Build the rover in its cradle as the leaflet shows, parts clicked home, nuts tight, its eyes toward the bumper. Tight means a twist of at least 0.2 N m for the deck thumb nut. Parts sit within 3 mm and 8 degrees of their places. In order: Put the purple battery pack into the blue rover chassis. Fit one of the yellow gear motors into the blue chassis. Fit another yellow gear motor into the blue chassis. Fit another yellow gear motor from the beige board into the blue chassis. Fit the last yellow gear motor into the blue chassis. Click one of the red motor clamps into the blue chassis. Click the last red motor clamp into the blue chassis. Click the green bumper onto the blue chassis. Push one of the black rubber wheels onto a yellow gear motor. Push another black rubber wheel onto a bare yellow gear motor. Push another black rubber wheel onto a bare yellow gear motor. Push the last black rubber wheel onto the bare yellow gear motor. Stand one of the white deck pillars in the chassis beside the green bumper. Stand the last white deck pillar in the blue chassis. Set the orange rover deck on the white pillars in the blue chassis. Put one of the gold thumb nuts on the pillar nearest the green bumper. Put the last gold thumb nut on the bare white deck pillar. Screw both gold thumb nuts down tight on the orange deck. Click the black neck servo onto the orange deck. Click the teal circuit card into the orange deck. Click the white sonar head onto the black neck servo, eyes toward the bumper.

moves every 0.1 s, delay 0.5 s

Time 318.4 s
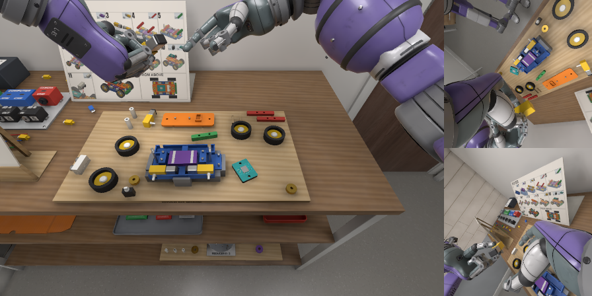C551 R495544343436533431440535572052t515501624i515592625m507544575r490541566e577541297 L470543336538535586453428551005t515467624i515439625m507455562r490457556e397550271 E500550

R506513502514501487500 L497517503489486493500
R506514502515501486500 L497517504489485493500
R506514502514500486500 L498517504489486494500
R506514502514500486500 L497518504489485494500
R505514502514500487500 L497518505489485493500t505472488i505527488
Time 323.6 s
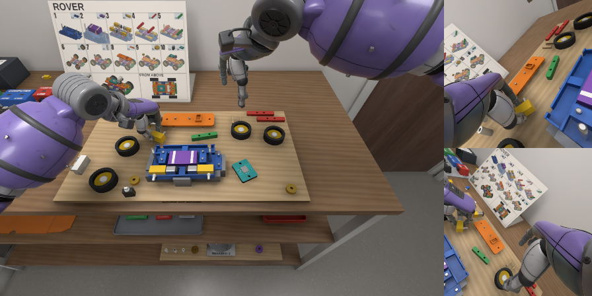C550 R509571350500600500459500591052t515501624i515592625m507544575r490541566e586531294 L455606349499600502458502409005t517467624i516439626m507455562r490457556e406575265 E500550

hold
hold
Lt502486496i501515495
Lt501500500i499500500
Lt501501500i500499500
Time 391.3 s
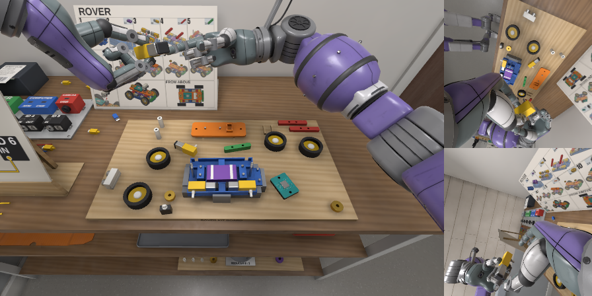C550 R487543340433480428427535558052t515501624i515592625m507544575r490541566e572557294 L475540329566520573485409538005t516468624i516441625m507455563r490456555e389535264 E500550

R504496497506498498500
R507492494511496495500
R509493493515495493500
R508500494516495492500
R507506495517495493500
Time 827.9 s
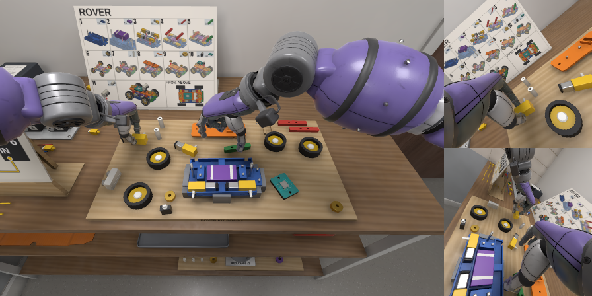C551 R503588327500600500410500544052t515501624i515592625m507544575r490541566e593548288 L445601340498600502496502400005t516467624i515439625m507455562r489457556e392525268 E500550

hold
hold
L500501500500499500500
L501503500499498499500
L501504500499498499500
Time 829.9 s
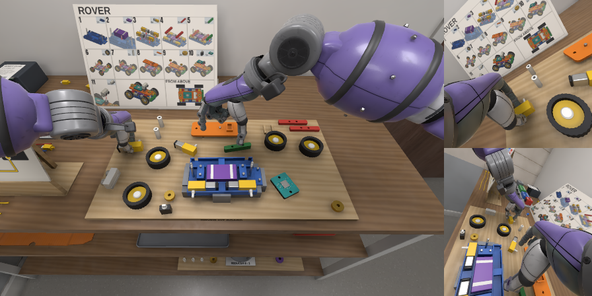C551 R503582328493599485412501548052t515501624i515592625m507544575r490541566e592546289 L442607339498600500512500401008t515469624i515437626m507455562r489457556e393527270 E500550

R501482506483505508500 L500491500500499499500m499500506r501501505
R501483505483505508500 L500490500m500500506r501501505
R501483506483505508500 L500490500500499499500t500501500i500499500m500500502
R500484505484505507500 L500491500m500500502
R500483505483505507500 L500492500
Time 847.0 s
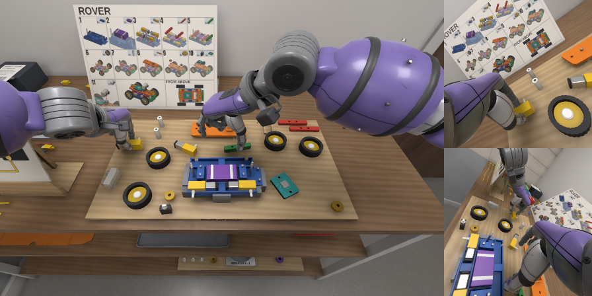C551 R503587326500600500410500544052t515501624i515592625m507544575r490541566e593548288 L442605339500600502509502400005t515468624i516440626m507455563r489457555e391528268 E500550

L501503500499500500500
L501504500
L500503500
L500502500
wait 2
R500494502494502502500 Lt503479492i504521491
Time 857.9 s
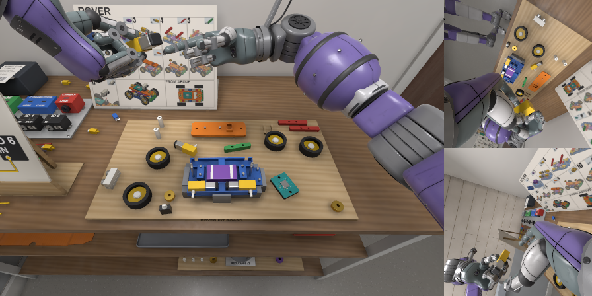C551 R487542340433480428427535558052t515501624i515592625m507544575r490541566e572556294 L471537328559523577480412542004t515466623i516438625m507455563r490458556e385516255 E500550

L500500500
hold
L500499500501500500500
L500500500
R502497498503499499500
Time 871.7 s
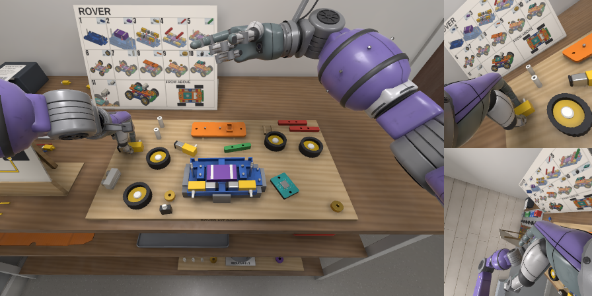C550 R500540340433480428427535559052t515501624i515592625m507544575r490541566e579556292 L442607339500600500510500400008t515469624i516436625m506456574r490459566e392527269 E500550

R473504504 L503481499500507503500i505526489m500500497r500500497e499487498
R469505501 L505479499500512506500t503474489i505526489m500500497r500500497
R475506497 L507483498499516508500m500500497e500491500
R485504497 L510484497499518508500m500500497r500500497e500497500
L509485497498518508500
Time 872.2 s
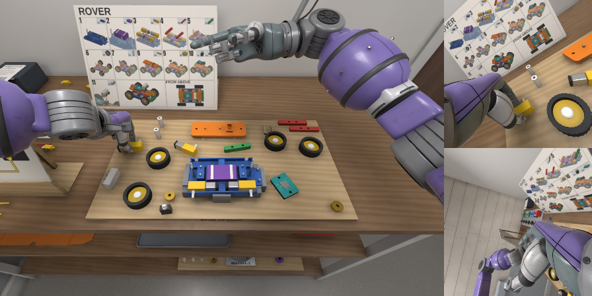C551 R500540340433480428427535559052t515501624i515592625m507544575r490541566e579556292 L442607339500600500510500400005t515466624i515437625m506456573r490459565e392527269 E500550

R500501500 L508486497498518508500m500500497r500499497
L509486497499518508500
L509486497500518509500
L508486497500518509500t502474489m500500497r500499498
L508485497501518508500
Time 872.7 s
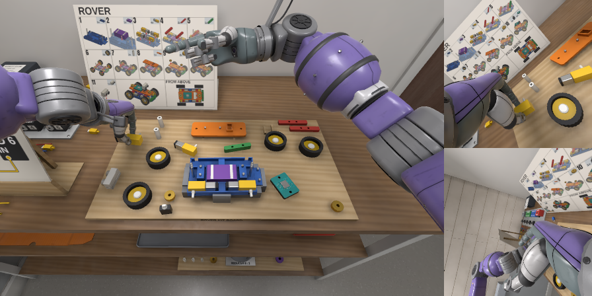C550 R487542340433480428427535558052t515501624i515592625m507544575r490541566e571557294 L445597338488599501484499401004t515466624i515438625m507456568r490459560e392522268 E500550

L507485496503518508500
L506485496504517508500m500499499r500499500
L506485496505517509500e498497496
L506485496505517509500e496500495
L506486496506517508500e496498494
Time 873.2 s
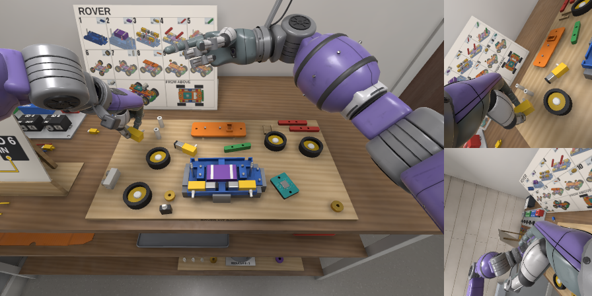C551 R487542340433480428427535559052t515501624i515592625m507544575r490541566e571557294 L448590337475597505457493410004t515466624i515438625m507456565r490458557e393518269 E500550

L505486497506517508500
L505486497506517508500
L505485496506517508500
L505485496506517508500e495502493
L505486496506517509500e496502494
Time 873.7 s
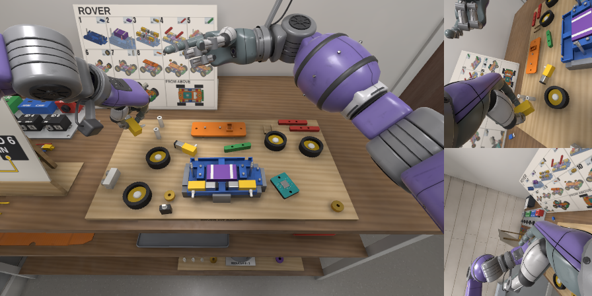C551 R488542340433480428427535559052t515501624i515592625m507544575r490541566e571557294 L451581336464590524430490429004t515466624i515438625m507455563r490457556e392515266 E500550

L505486496506517508500
R500500500 L505486497506517508500
L504485497506517508500
L504486496505516508500e496502494
L504486497505516508500e495504494
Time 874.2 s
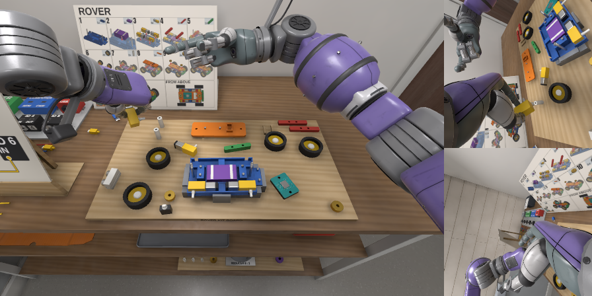C550 R487543340433480428427535559052t515501624i515592625m507544575r490541566e571558294 L454574335462580546413485453004t515466624i515438625m507455563r490457556e390515263 E500550

L502492498503510505500
hold
hold
L501500501500500500500
L501499500501501501500
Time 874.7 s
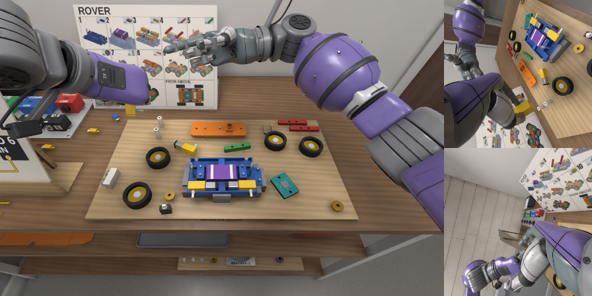C551 R487542340433480428427535559052t515501624i515592625m507544575r490541566e571557294 L456566333467570563406476476004t515466624i515438625m507455563r490457556e388514260 E500550

L502495499503507504500
L503489497505514506500
L504486497506517508500
L503485497506517508500e497502494
L503486497506517508500e497502494
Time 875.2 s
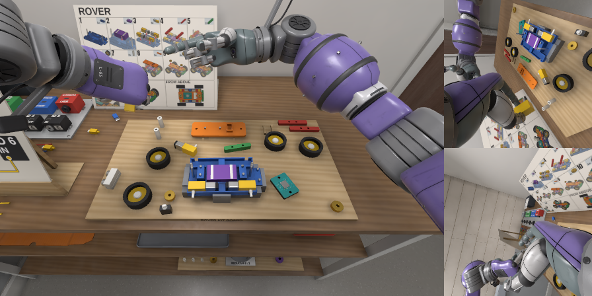C551 R487543340433480428427535559052t515501624i515592625m507544575r490541566e571557294 L457564333469566568405472485004t515466624i515438625m507455563r490457556e388515259 E500550

L503486497506517508500e497501494
L504485497506517509500
L503485498506517509500
L503485498506517508500e498504497
L503486498506517508500
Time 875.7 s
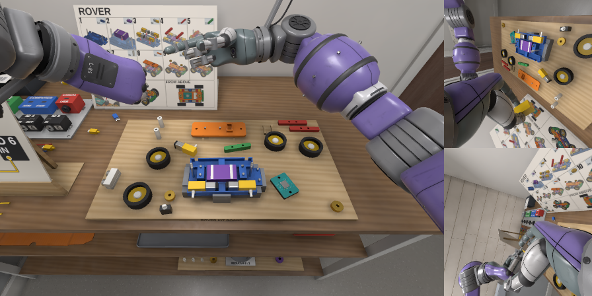C551 R487543340433480428427535559052t515501624i515592625m507544575r490541566e571557294 L459557332482556581409460507004t515466624i515438625m507455563r490457556e386515256 E500550

L503487498506517509500
L503485498506517509500
L503485498506517508500
L503485499506517508500
L503485499506517508500
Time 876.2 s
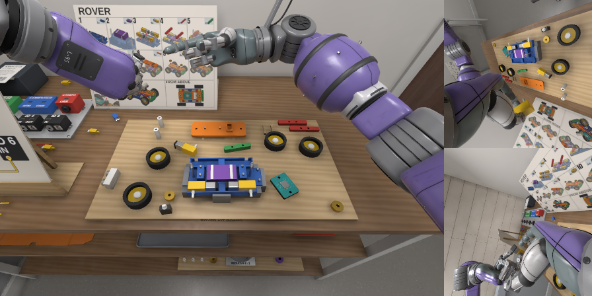C550 R487542340433480428427535559052t515501624i515592625m507544575r490541566e571557294 L462549331500546589420446527004t515466624i515438625m507455563r490457556e385515254 E500550

L504485499506518508500
L504487498506517508500
L504489498507517508500
L505493498508517507500
L507497498509517507500e501498501
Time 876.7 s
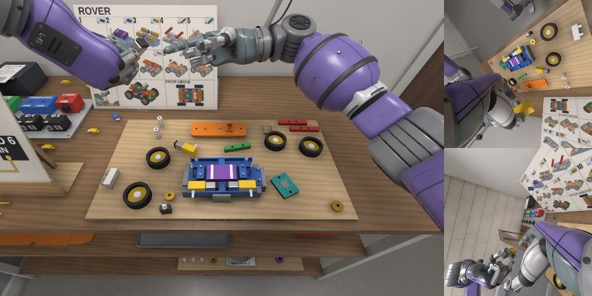C551 R487542340433480428427535559052t515501624i515592625m507544575r490541566e571557294 L464540330524536590443430543004t515466624i515438625m507455563r490457556e385514253 E500550

L508502498510516506500
L510506497510516504500
L510509496510516504500
L511509498510515504500
L513508505507510502500
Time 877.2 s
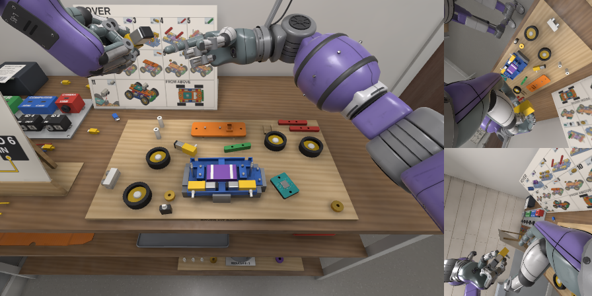C551 R487542340433480428427535559052t515501624i515592625m507544575r490541566e571557294 L468536329547530583468418547004t515466624i515438625m507455563r490457556e386513254 E500550

L515507511503506501500
L510504510
hold
L500500500
hold
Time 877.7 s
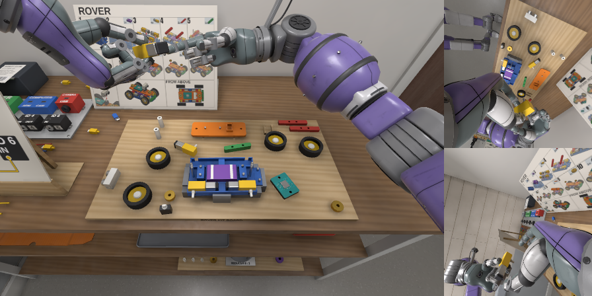C550 R487542340433480428427535559052t515501624i515592625m507544575r490541566e571557294 L474539328565520573485409539004t515465624i515438625m507455563r490457556e386516256 E500550

R501499500
R504496498505498497500
R507493494511497495500
R508494493515496493500
R508499493517495493500
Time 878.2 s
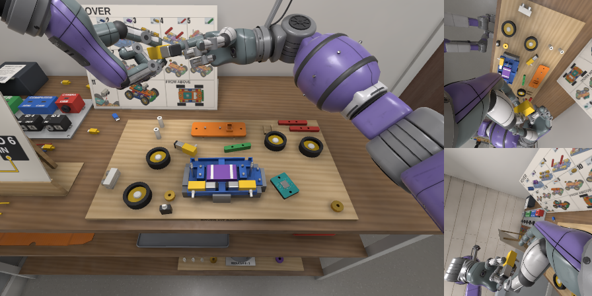C550 R487542340433480428427535559052t515501624i515592625m507544575r490541566e571557294 L477540331567520572486409538004t515466624i515438625m507455563r490457556e388515259 E500550

R507506495517494492500
R505512496517495492500 L500499501t504475490
R504513496517495492500 L499495506496496499500
R504515495517495492500e505491501 L499491511492491498500
R504515496517495492500 L499492514489488497500
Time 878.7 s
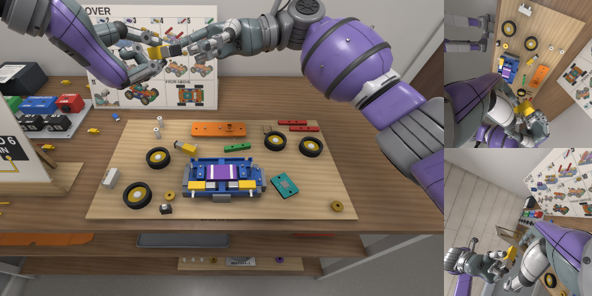C550 R490541338436497424427531561052t515501624i515592625m507544575r490541566e573554295 L477540331566520572486409538004t515466624i515438625m507455563r490457556e388515259 E500550

R504516496518495492500 L499495515488486496500e510488511
R503516496517495492500 L498503513487486496500e509491510
R503516496517495493500 L499510510487486496500e508494509
R503516495517495493500 L500517509487486496500
R504515495517495492500 L500519508487486496500
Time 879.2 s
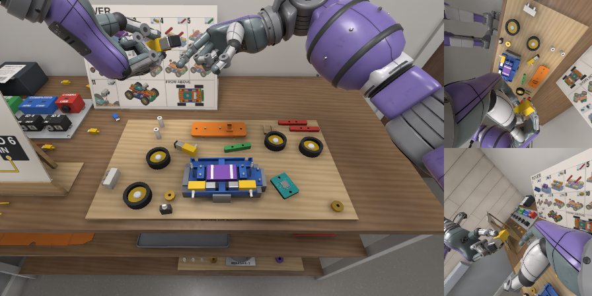C550 R493550335446533423424522562052t515501624i515592625m507544575r490541566e575548296 L476538335559526576479413545004t515466624i515438625m507455563r490457556e390513262 E500550

R504515495517495492500 L500521507487486497500
R503516495517495492500 L500521507487486497500
R503517494517495492500 L500521508487486496500
R503517494517495492500 L500521508487486496500
R503517494517495492500 L500522508487486496500e509499510
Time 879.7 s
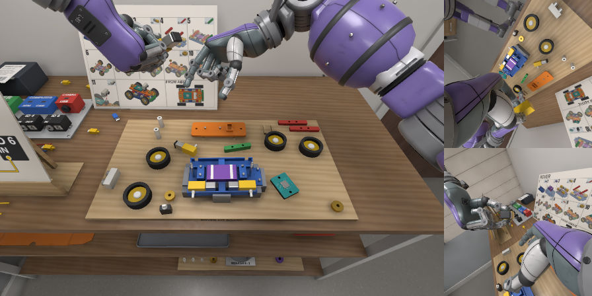C551 R496559333459562433421513560052t515501624i515592625m507544575r490541566e579547295 L475544340542541581460428557004t515466624i515438625m507455563r490457556e394510267 E500550

R503517494517495493500 L500521508487486496500e509500510
R503517493518494493500 L500521508487486496500
R504517493517495492500e511497495 L500521508487486496500
R504517493517495492500 L500522509487486496500
R505516493517495492500 L499521509488486497500
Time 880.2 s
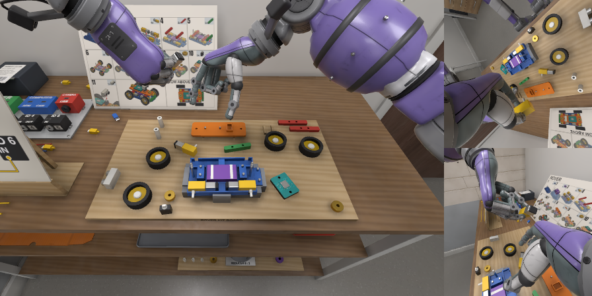C551 R498569331475585453417506556052t515501624i515592625m507544575r490541566e584547293 L475556344524558578441445559004t515466624i515438625m507455563r490457556e398511273 E500550

R505517492517495492500 L499522508488486497500
R505517492516495493500 L500521508487486496500
R504519494512496495500 L499521509487486496500
R502518496508498497500 L499521509487486496500e512507512
R501513498504499498500 L499522509487486496500e511507510
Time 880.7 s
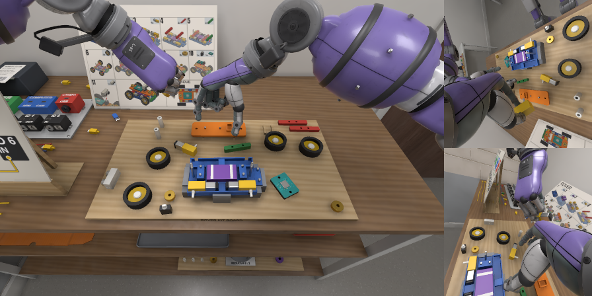C551 R501578328491598481413502549052t515501624i515592625m507544575r490541566e589547290 L474568349510574567423463553004t515466624i515438625m507455563r490457556e403514278 E500550

L500521510488486496500
L499522510488486497500
L499521510487486496500
L499522510487486496500
L498521511487486496500
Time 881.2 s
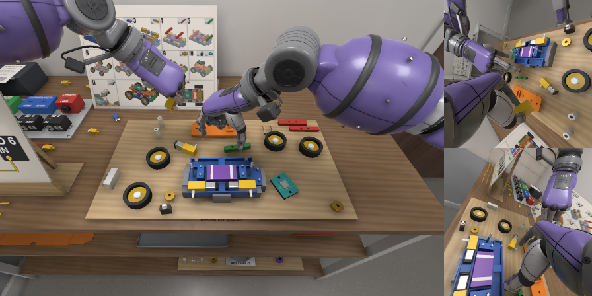C550 R503587326500600500410500544052t515501624i515592625m507544575r490541566e592549287 L473579352502588548409481538004t515466624i515438625m507455563r490457556e408518284 E500550

L498521512488486496500
L498521513488486496500
L498520513488487497500e521515511
L498521512488487497500
L498522510491489497500
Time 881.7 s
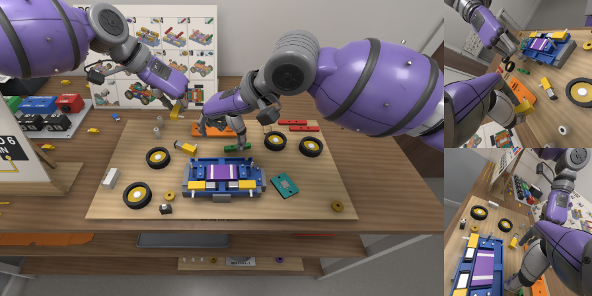C551 R503587326500600500410500544052t515501624i515592625m507544575r490541566e592549288 L472591357498596526402494517004t515466624i515438625m507455563r490457556e415526290 E500550

L498521506494493498500
L499513503497497499500
L500505501499499500500
hold
hold
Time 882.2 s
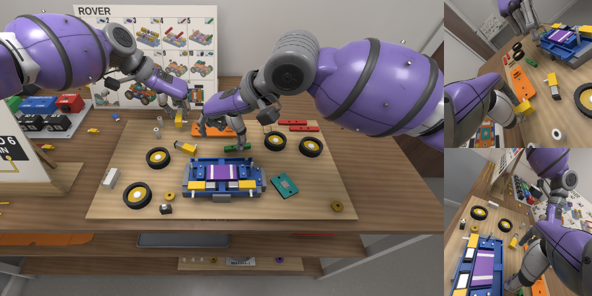C551 R503587326500600500410500544052t515501624i515592625m507544575r490541566e592549288 L471601362501600506400501496004t515466624i516438625m507455563r490457556e423533294 E500550

L502489498500497500500
L504478496500492500500
L507474493500487500500
L509480490500483500500
L506484488500481500500
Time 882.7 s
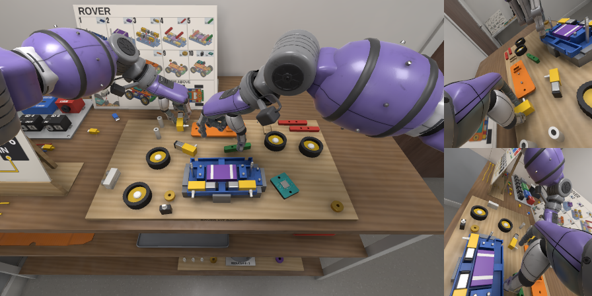C550 R503587326500600500410500544052t515501624i515592625m507544575r490541566e592549288 L471606363502600502400502491004t515466624i516438625m507455563r490457556e428538296 E500550

L502486487500480499500
L496490486500480499500
L490493486500480499500
L485495485499480500500e483477484
L482497484499480500500e483481483
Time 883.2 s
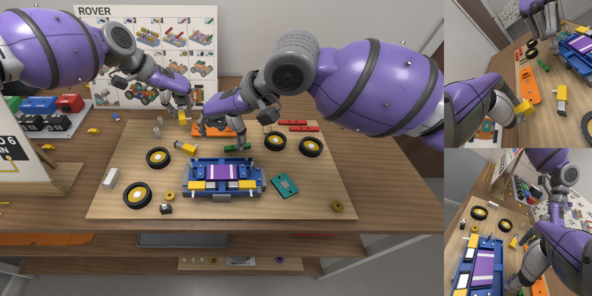C551 R503587326500600500410500544052t515501624i515592625m507544575r490541566e592549288 L474596360501600502404502471004t515466624i516438625m507455563r490457556e419530292 E500550

L481498485500480500500e484484483
L481499485500480500500e484489483
L481499486500479500500e483495483
L481502488499480500500e482506484
L481504490500480500500e481517485
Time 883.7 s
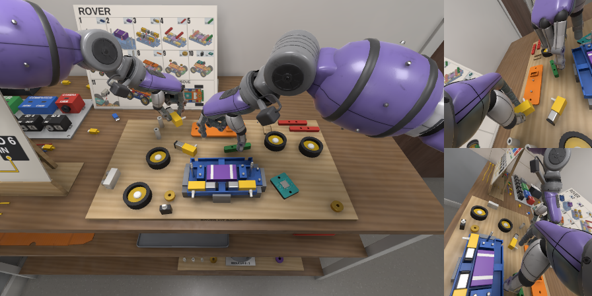C550 R503587326500600500410500544052t515501624i515592625m507544575r490541566e592549287 L469592351500600503423502436004t515466624i516438625m507455563r490457556e407515283 E500550

L480508491500480500500e481522485
L479510493500479500500e485518487
L480512495500480500500t502475489i505527488
L480512495500480500500
L480512495500480500500
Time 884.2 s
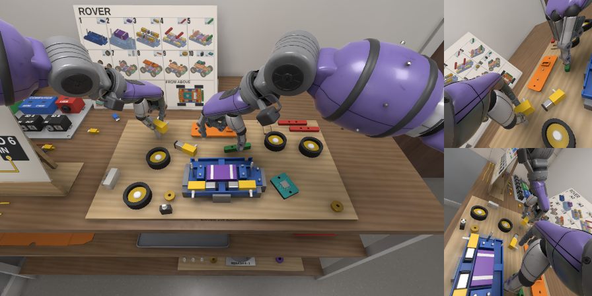C550 R503587326500600500410500544052t515501624i515592625m507544575r490541566e592549288 L460592345500600503447502415004t515466624i516438625m507455563r490457556e400513275 E500550

L479513494500480500500
L481514495500481500500
L485516496500485500500
L490517497500490500500
L495511498500495501500
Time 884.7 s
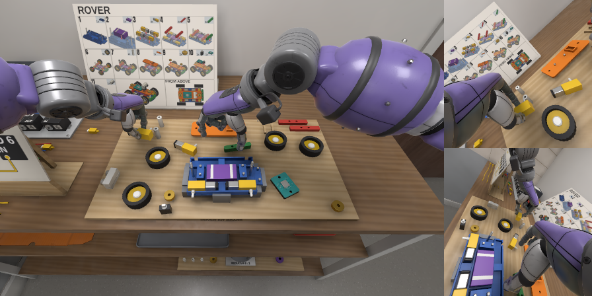C551 R503586326500600500410500544052t515501624i515592625m507544575r490541566e592549288 L448598341499600502485502401004t515466624i515438625m507455563r490457556e392522268 E500550

hold
hold
L501500500500500500500
hold
L500501500
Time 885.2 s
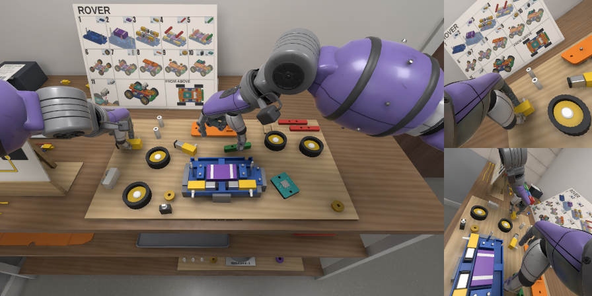C551 R503586326500600500410500544052t515501624i515592625m507544575r490541566e592549287 L441605339499600502509502400004t515466624i515438625m507455563r490457556e391527268 E500550

L500502500500499500500
L501503500
L501503500499499499500
L501503500
Le502498502
hold
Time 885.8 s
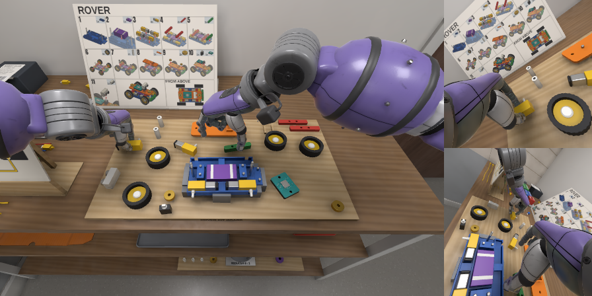C551 R503586326500600500410500544052t515501624i515592625m507544575r490541566e592549288 L442605339498600502509502400004t515466624i515438625m507455563r490457556e391527268 E500550

hold
hold
hold
R500494502495502502500 Lt502481493i504521492
R500488505490503505500 Lt501493498i501507498
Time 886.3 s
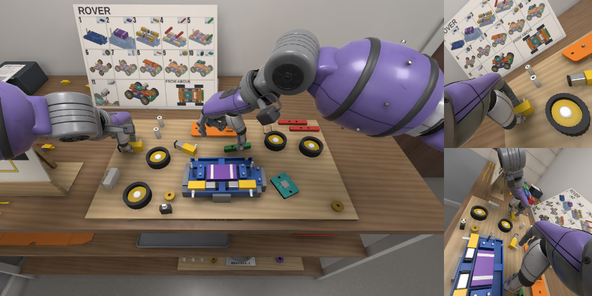C550 R503587327500600500410500544052t515501624i515592625m507544575r490541566e592549288 L442607339499600501510501401004t515466624i515438625m507455563r490457556e392528269 E500550

R500483508486504507500 Lt500501500i500499500
R500483508484504507500 Lt500501500i499499500
R500482507483505507500 L500499500t500501500i500498500
R500482507483505508500 Lt500502500i500498500
R500482506483505508500 L500498500t500506500i500496500m500500502r500501501
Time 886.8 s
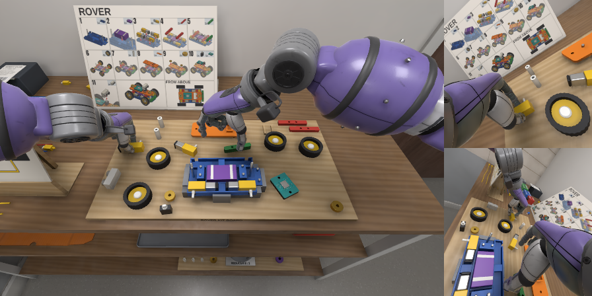C550 R503586327498600495411500546052t515501624i515592625m507544575r490541566e592549288 L442608339499600501510501401004t515466624i516438625m507455563r490457556e392528269 E500550

R501482506483505507500 L500497500t500506500i499495500m500501505r500501505
R501482506483505507500 L500494501i500497500m500502507r500503507
R500482506483505508500 L500491501t501502500i499500500m500501507r500502507
R500483506483505508500e494497504 L500489500499501499500i500501500m500500503r500501505
R501484506483505507500 L499489500t501502500i500500501m499500502
